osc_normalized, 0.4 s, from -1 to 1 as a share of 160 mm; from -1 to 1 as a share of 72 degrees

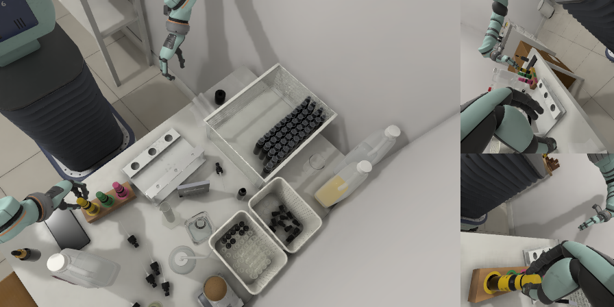R 564 -105 126, 27 17 -95, -54 84 -1, 11, tips 13 25 104, 21 47 106, 5 50 106. L 424 325 181, 30 9 -95, -23 97 2, 38, tips 12 -14 104, 20 -65 105, 6 -65 105. Base. Camera 917 9 928, -23 32 -92, 66 74 9

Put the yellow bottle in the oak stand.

[-0.002, 0.004, -0.057, 0.001, 0.003, 0.000, 1.00, 0.000, 0.000, 0.000, 0.000, 0.000, 0.000, 0.000, 0.000, 0.000, -0.002, 0.002, 0.000, 0.000, 0.000, 0.000, 0.04, 0.000, 0.000, 0.000, 0.000, 0.000, 0.000, 0.000, 0.000, 0.000, 0.000, 0.000, 0.000]
